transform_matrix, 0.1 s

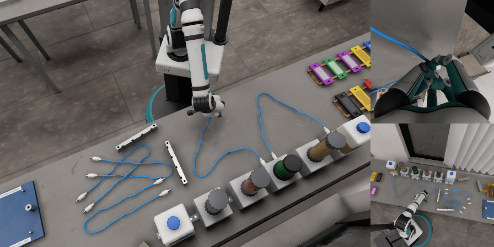R 340 234 71, -43 24 -87, -76 43 49, 21, tips 0 24 108, 7 -1 142, -16 -18 81, 4 -7 126, -11 -3 145. Base. Camera 930 208 1097, -42 -9 -90, -21 98 0
matrix: -0.492 -0.757 -0.431 0.340 -0.871 0.429 0.240 0.234 0.004 0.493 -0.870 0.071; gripper: 0.021; thumb: 0.000 0.024 0.108; index: 0.007 -0.001 0.142; middle: -0.016 -0.018 0.081; ring: 0.004 -0.007 0.126; little: -0.011 -0.003 0.145
base: 0.000 0.000 0.000

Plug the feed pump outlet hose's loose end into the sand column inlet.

matrix: -0.630 -0.671 -0.389 0.340 -0.776 0.548 0.312 0.260 0.004 0.499 -0.867 0.074; gripper: 0.030; thumb: 0.000 0.028 0.100; index: -0.008 0.001 0.132; middle: -0.013 -0.017 0.093; ring: 0.012 -0.016 0.110; little: 0.001 -0.003 0.138
